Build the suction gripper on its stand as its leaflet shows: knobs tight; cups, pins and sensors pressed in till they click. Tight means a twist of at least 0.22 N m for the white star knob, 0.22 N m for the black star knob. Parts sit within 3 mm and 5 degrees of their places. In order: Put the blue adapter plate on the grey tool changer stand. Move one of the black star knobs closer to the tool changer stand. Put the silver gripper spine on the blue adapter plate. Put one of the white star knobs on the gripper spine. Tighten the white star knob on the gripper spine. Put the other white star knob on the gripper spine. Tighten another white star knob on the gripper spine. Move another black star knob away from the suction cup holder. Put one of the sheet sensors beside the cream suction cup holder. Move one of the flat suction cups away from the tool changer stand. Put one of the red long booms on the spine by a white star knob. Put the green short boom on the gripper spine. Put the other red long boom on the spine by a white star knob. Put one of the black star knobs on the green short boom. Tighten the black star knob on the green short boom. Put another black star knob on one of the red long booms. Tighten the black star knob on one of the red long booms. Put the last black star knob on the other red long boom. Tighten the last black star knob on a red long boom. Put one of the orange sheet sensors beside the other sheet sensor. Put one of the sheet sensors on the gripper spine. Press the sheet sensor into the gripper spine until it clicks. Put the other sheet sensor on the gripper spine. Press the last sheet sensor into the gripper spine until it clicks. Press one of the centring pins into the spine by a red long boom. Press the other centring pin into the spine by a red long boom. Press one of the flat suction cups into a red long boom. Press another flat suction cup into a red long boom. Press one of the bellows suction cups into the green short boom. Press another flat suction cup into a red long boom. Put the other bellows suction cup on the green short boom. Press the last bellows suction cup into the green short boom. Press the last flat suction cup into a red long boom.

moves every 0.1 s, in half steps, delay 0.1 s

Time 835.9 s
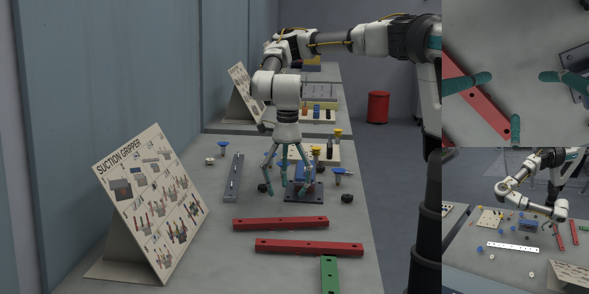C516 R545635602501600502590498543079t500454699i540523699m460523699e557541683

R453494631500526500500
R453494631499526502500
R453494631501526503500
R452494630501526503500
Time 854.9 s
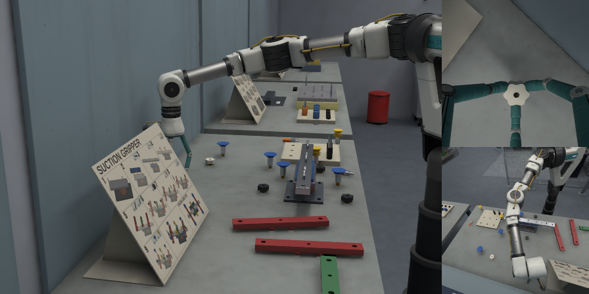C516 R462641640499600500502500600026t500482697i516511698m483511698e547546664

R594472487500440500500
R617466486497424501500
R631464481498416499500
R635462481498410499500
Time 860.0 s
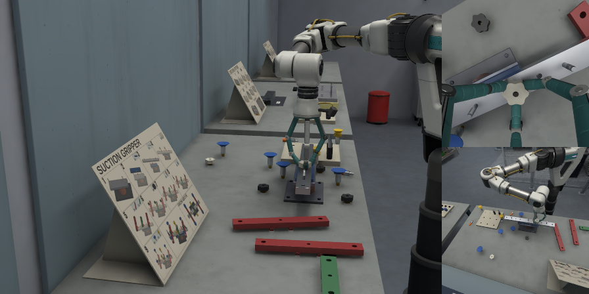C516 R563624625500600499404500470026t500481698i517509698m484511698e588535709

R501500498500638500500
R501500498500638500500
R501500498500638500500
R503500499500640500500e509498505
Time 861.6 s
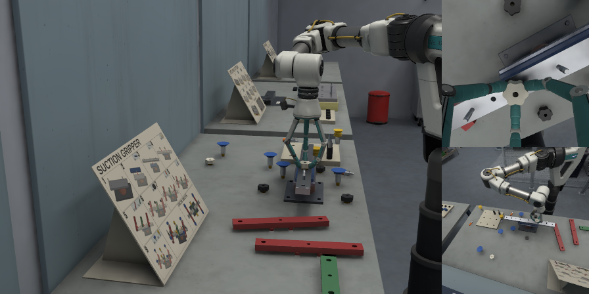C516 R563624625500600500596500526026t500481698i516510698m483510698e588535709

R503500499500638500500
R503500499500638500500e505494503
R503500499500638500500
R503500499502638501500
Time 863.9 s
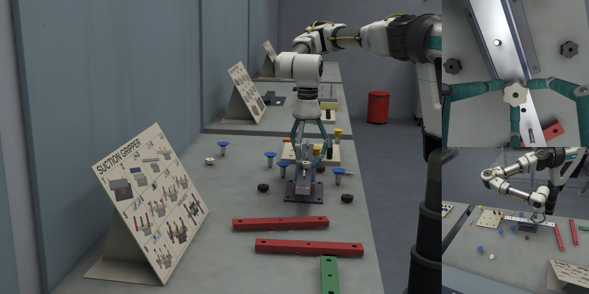C516 R563624625500600500560500420037t500476698i521513699m478513698e588536708

R501496498502356501500t500498500i502500500m499500500
R503498499502356501500t500497501i503501501m498501501
R504498497500356500500t500497501
R504498497500356500500t500498501
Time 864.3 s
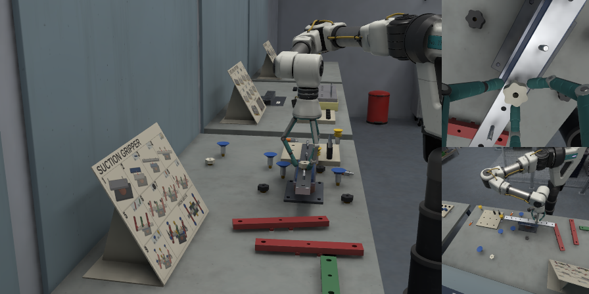C516 R563624625499600501600501490041t500473699i523514699m477513699e588535708

R504496497500356500500
R501496498500356500500
R503496499500356500500m499501500
R503496499500358500500
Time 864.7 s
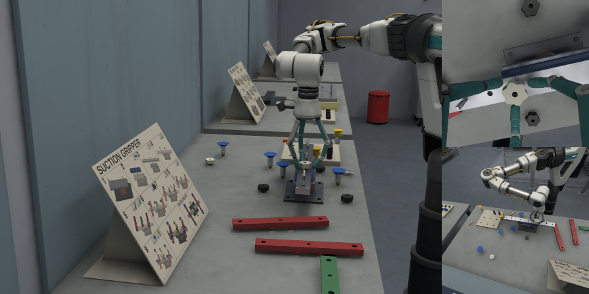C516 R563624625499600500574500567042t500472699i524514699m476514699e588536709

R504498497500358500500e510494507
R504498497500356500500
R502498496500356500500
R503496499500356500500
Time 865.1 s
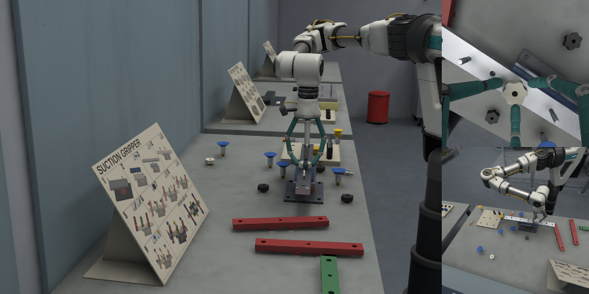C516 R563624625500600500501500600043t500472699i524514699m475514699e588535709

R501496498500356500500
R503496499500356500500
R503498499500356500500e508492506
R503498499500356500500
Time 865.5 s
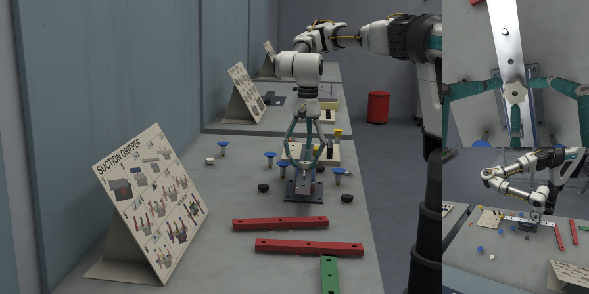C516 R563624625500600500427500569043t500472699i524514699m475514699e588535709

R501496498500356500500
R504496497500356500500
R502496496500356500500
R504498497500364500500
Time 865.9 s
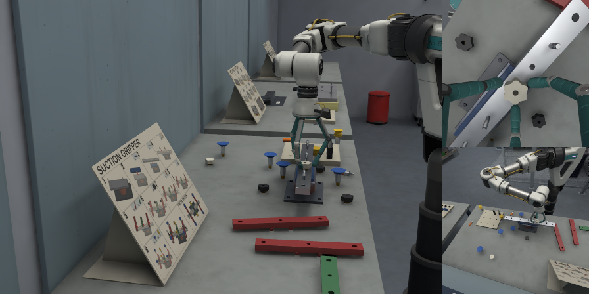C516 R563624625500600499400500493043t500472699i524514699m475514699e588534709

R504498497500402500500
hold
hold
hold
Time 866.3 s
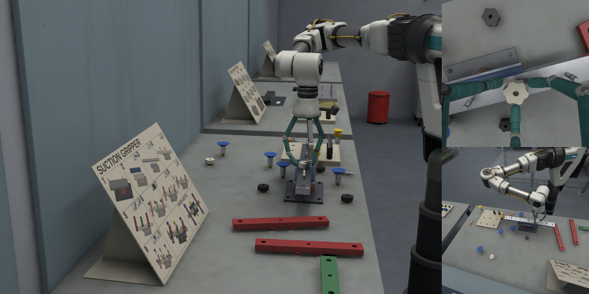C516 R563624625500600499417500444043t500472699i524514699m475514699e588535709

R501498498
hold
Rt500505500i496497500m504497500
Rt500510500i492495500m509495500
R504498497502526501500t500503499i496497499m505497499
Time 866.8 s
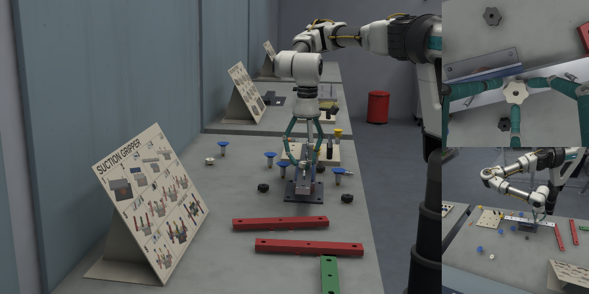C516 R563624625500600500418500443042t500473699i523514699m476514699e588535709

R504498497500568500500t500510497i487492496m514492496
R503498499500608500500t500515494i480488492m519489492
R503498499500632500500t500515496i480490493e512494508
R503496499500640500500
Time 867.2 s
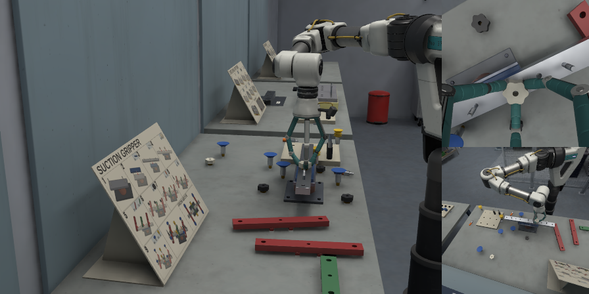C516 R563624625500600500405500470028t500480698i519509698m483511698e588535709

R501496498500642500500i480492493m516488494
R501496498500644500500t500513496
R501496498500644500500
R503498499502644501500t500515496i479491493m518488493
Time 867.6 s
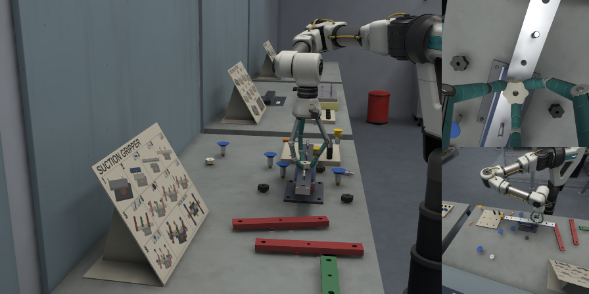C516 R563624625500600499412501548028t500480698i519509698m483511698e588535709

R503498499502644501500t500517494i476490491m521486491
R503498499502644501500t500515495i479492493m518488493
R503496499500644500500t500517494i476490491m521486491
R503496499499644502500t500519494i474488490m524485490e509492505
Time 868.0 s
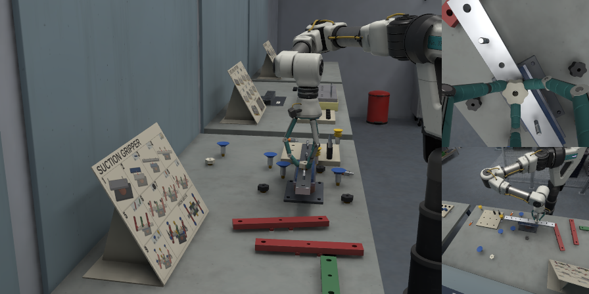C516 R563624625500600500477500597027t500480698i518509698m483510698e588535709

R503496499499644502500t500520493i472487489m525484489
R503496499500644500500
R503498499500644500500i473488489m526484489
R503496499500644500500t500513496i481492493m517489493
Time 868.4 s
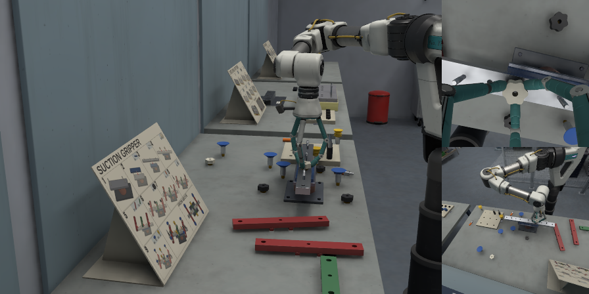C516 R563624625499600499556501583027t500480698i517509698m483510698e588535709

R503496499500644500500i482493494
R503496499500644500500t500515495i479490492m521487492
R503496499500644500500t500513496i482492494m518489493
R503498499500644500500
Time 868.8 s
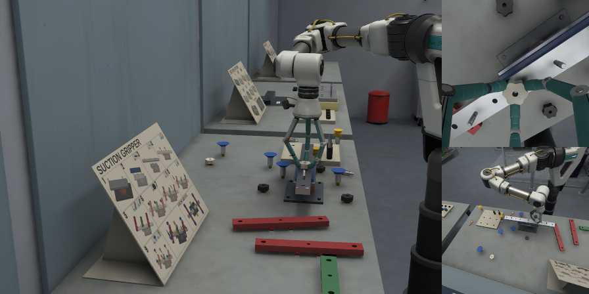C516 R563624625499600500599501515028t500480698i517510698m482510698e589535709

R503498499500644500500t500514496i481491493m520488492
R503498499500644500500t500516495i478489492m523486491e505496503
R503496499500644500500t500514496i481490493m520488492
R501496498500644500500t500516495i478488492m523486491
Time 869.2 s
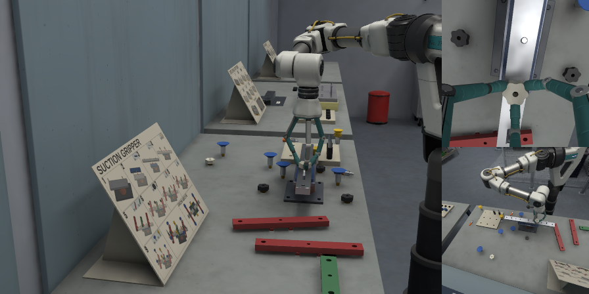C516 R563624625499600500578501437027t500480698i517510698m482510698e588536709

R501496498500644500500t500518494i475487490m526484489
R503498499500618500500t500519493i473486488m527483488
R503498499500574500500
R503496499500534500500t500519494
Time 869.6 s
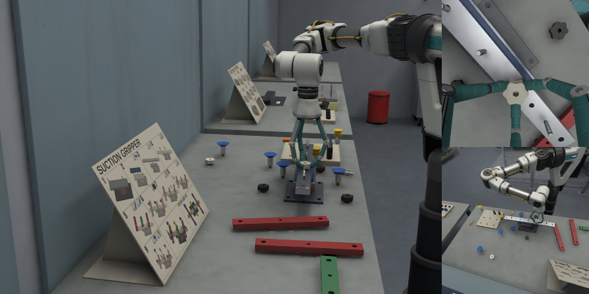C516 R563624625500600500509500400027t500481698i518510698m483511698e588536709

hold
Rt500511497i481491493m518488493
hold
Rt500509498i485493495m514491495
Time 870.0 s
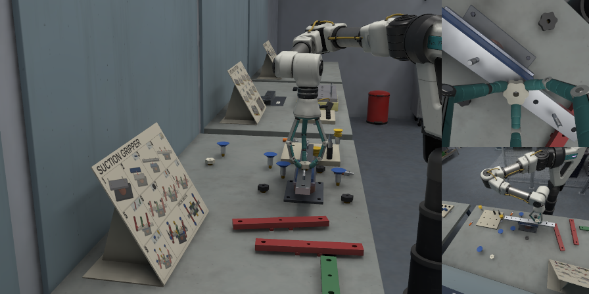C516 R563624625500600500495500400028t500481698i518511699m482511699e588536709

Rt500503499i495498498m505497498
R501498498500498500500t500500499i501500500m499500500
Rt500499500i501500500m499500500
R502498496500492500500t500498500i501500500m499500500
R504498497500454500500t500498500i501501500m498501500
R504498497502412501500t500497500i502502500m497502500
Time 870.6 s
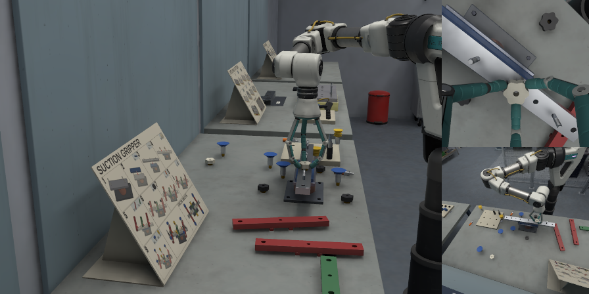C516 R563624625500600500498500400032t500478698i520512699m481512699e588536709

R504498497502378501500
R504496497500362500500t500498500i502501500m498501500e505492503
R504496497500358500500t500498501i502501500m498500500
R501496498500356500500t500498501
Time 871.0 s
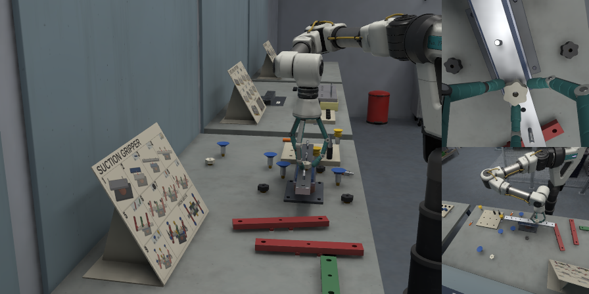C516 R563624625500600500561500421038t500475698i522513699m478514699e588536708

R503498499500356500500t500498501
R503498499500356500500t500498501m499501501
R504498497500356500500i501500501
R504498497500356500500
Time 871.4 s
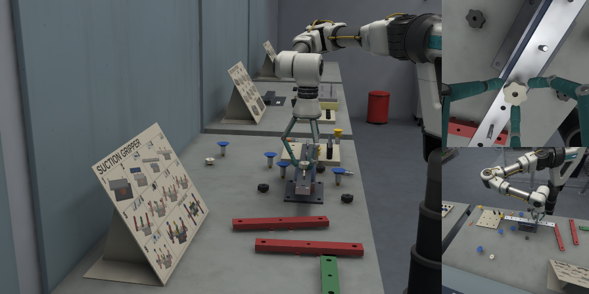C516 R563624626500600500600500491042t500473699i524514699m476514699e588535708

R502498496499356502500t500499500
R501498498499356502500
R503498499500356500500e510492507
R503498499502356501500
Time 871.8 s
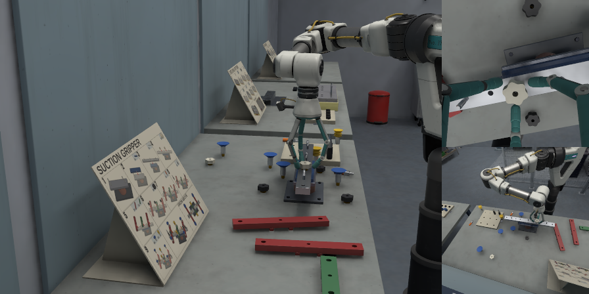C516 R563624625499600500574501567044t500472700i525514700m476515700e588536709

R504498497500358500500
R504498497500358500500
R503498499500356500500
R503498499500356500500
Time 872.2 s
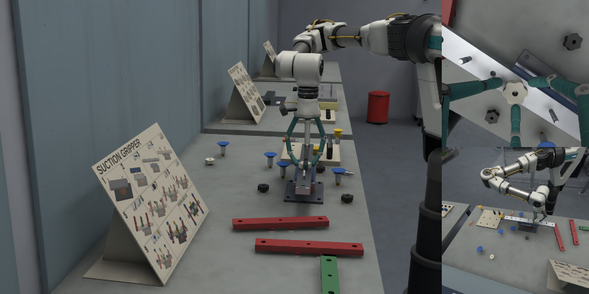C516 R563624625500600500501500600044t500472700i525514700m476515700e588535709

R501498498500356500500
R501498498500356500500
R503498499500356500500e507494504
R504498497500356500500
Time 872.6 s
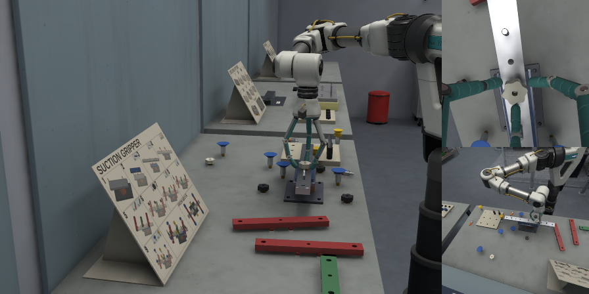C516 R563624625500600499427500568044t500472700i525514700m476515700e588535709

R504496497500356500500
R502496496500356500500
R503498499500356500500
R503498499500364500500
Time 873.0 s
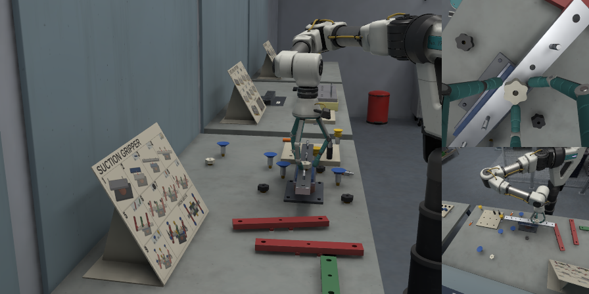C516 R563624625500600500400500492044t500472700i525514700m476515700e588535709

R503498499500402500500
hold
hold
hold
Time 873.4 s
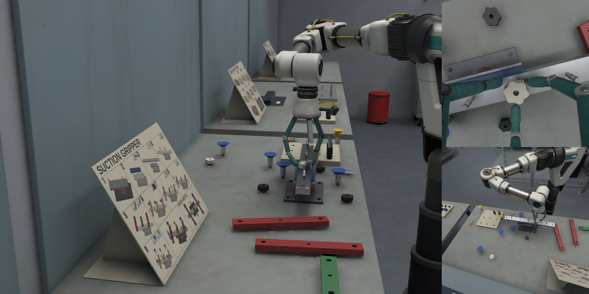C516 R563624626500600500418500443044t500472700i525514700m476515700e588535709

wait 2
Rt500506500i494497500m505497500
R502498496500508500500t500511500i491495500m509494500
R502498496500546500500t500506499i492496498m507495498
R504498497500590500500t500512496i483490494m517490494e509496505
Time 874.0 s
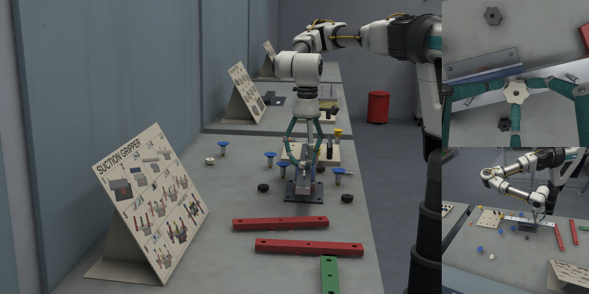C516 R563624625500600500418500443034t500477700i520512700m480512700e588535709

R503498499500624500500t500515494i479488491m519489492
R503498499502638501500i479490492
R503496499502642501500m517488493
R503496499500644500500i478491492
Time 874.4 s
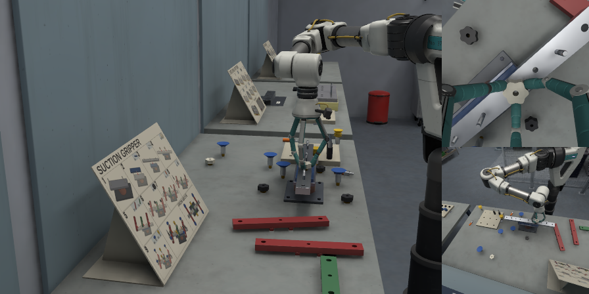C516 R563624625500600499400500499028t500480698i519509699m484511699e588535709

R501496498499644502500t500514496i478490492m518487493
R503496499499644502500t500516495i476489491m520486492e511492505
R503496499500644500500t500519494i474488490m523485491
R501496498500644500500t500521493i471487488m525484489
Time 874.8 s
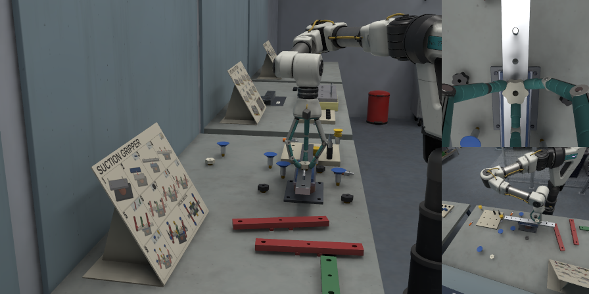C516 R563624625500600499431500573027t500480698i518509699m483510699e589535709

R501498498500644500500m525484489
R503496499500644500500
R503496499500644500500
R503496499500644500500
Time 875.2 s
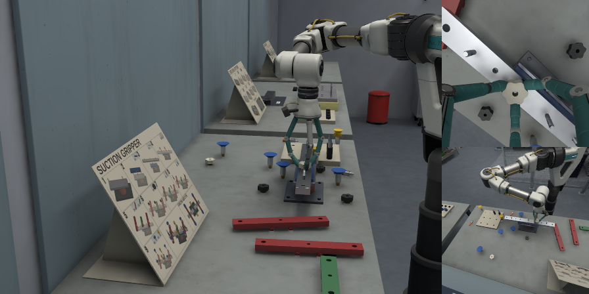C516 R563624625500600499507501600027t500480698i517510699m483510699e588535709

R503496499502644501500
R503496499502644501500
R503496499500644500500
R503496499500644500500
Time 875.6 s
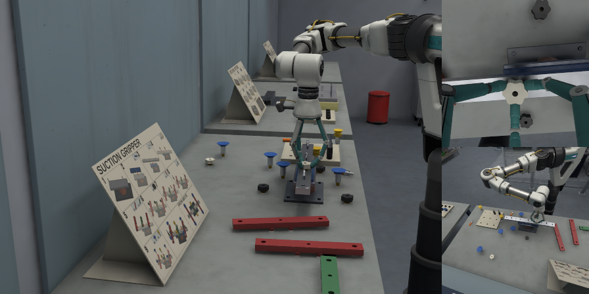C516 R563624625499600500578501562027t500480698i517510699m483510699e588535709

R503496499500644500500e505496503
R503496499500644500500t500520493i473486489
R503496499500644500500
R503496499500644500500
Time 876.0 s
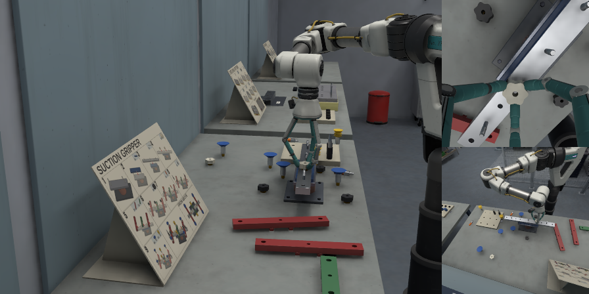C516 R563624625500600500599500485027t500480698i517510699m482510699e588536709

R503496499500644500500m527483488
R503496499500644500500
R503496499500644500500
R503496499500636500500e505492503
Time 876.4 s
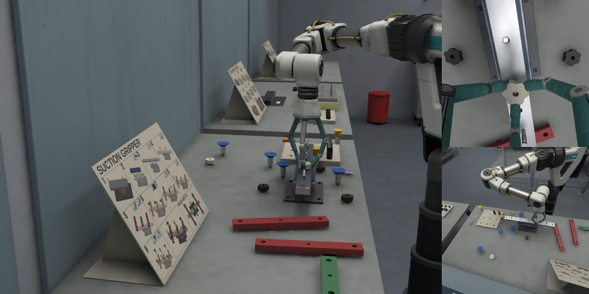C516 R563624625500600500555500417027t500481698i517510699m483510699e588536709

R503496499500598500500
R503496499500554500500
hold
Rt500512497i481489493m518487493
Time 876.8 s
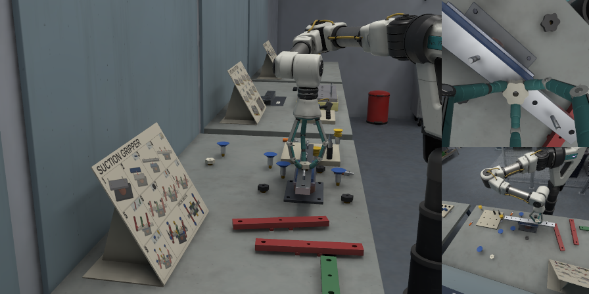C516 R563624625500600500497500400027t500481698i517510699m483510699e588535709

Rt500514496i479488492m521486492
Rt500517495i476486490m524484490
Rt500509498i487493496m512492496
Rt500500499i499500500m501500500
R503496499502498501500t500499500i501501500m499500500
Rt500498500i501501500m499500500
R502498496500474500500t500498500i501500499m499500499
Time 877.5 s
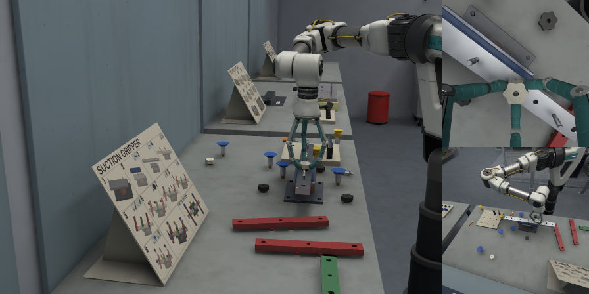C516 R563624625500600500495500400031t500479698i519511699m481512699e588535709

R502498496500432500500t500497500i502501500m498501500
R504498497500392500500i503501500m497502500
R503498499502370501500
R503498499502360501500t500498501i503501500m497501500
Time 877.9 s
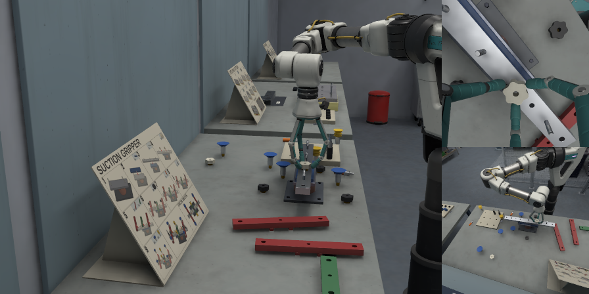C516 R563624625500600500525500403036t500476698i521513699m479512699e588535709

R504498497500358500500
R504498497500356500500t500498501
R504498497500356500500t500498500i501501500m499501500
R501498498502356501500t500498500
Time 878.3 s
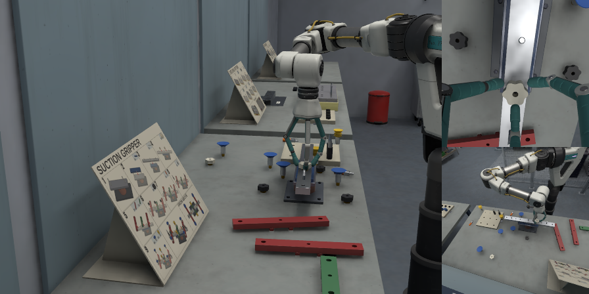C516 R563624625500600500587500451041t500474699i524514699m476513699e588536709

R502498496502356501500
R502498496500356500500e507494504
R504498497500356500500
R503496499500356500500
